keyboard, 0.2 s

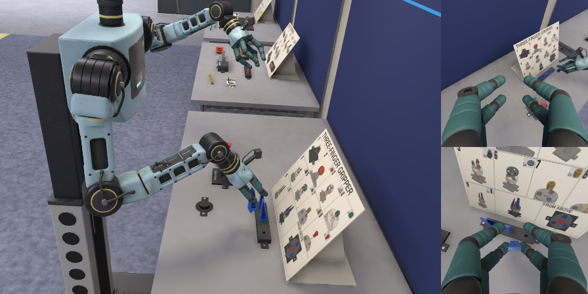R 148 690 935, 61 77 19, 30 -1 -95, 28, tips 19 -22 131, 19 22 131, -19 14 131, -19 -15 131. L 149 417 1333, 59 64 -49, -64 0 -77, 28, tips 18 22 131, 19 -22 131, -19 -22 131, -19 22 131. Base. Camera 837, 3 50 87, 100 -6 0

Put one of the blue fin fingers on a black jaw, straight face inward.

R> a20 r9 w34 k1 q13 j1 x1 L> x1
